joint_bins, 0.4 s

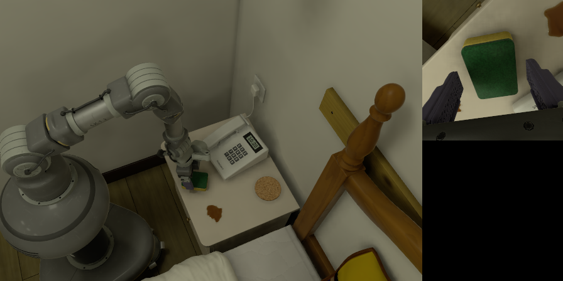R joints 49 64 3 112 57 -8 -30, 316 -332 55, 4 -16 -99, 97 26 0, 82. Torso joints 15. Camera -270 -628 1377, 49 18 -85, 37 -93 1

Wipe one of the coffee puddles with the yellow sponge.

131 141 130 117 123 125 130 114 128
